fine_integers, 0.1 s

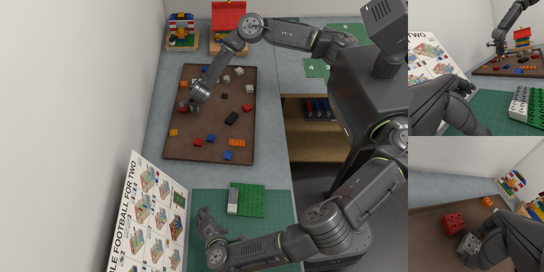R 576 -351 22, 0 0 -100, 15 -99 0, 20, tips 13 16 105, 13 61 105, 5 37 62, -8 33 56, -18 32 50. L 570 195 66, -28 -51 -81, -56 78 -30, 81, tips 13 10 103, 18 -89 104, 3 -90 105, -11 -90 102, -24 -88 86. Base. Camera 626 634 1093, -5 -61 -79, -99 14 -5
57596,-35109,2221,-31307,-2286,20,2049,1281,1570,10456,1251,6076,10546,521,3682,6231,-810,3327,5569,-1755,3246,5000,57035,19474,6592,7011,-25487,6099,8060,1257,1043,10327,1767,-8912,10422,335,-8953,10525,-1052,-9011,10210,-2365,-8788,8574,0,0,0

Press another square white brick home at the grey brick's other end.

57519,-35028,2448,-31314,-2284,-9,1445,1281,1970,10456,1251,5476,10546,519,3689,6168,-814,3330,5568,-1734,3236,4995,57032,19486,6595,7011,-25482,6100,8060,1267,1035,10330,1773,-8903,10425,334,-8953,10525,-1053,-9012,10210,-2365,-8788,8574,-14,19,0
